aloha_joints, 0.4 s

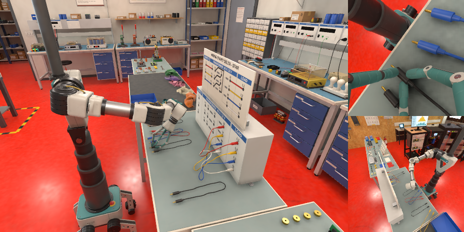R joints 78 14 -101 77 112 -93 57, 436 -19 813, -61 -6 -79, 79 7 -61, 15, tips 0 -21 200, 10 1 196, -10 1 196. Torso joints 392. Base. Camera 270 -1081 1619, 24 85 -48, 96 -28 -1
[1.357, 0.244, -1.770, 1.347, 1.957, -1.627, 0.995, 0.08, 0.000, -0.021, 0.200, 0.010, 0.001, 0.196, -0.010, 0.001, 0.196, 0.392, 0.000, 0.000, 0.000]

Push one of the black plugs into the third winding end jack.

[1.459, 0.343, -1.746, 1.573, 1.867, -1.572, 0.960, 0.07, 0.000, -0.021, 0.200, -0.008, -0.001, 0.190, 0.008, -0.001, 0.190, 0.393, 0.000, 0.000, 0.000]
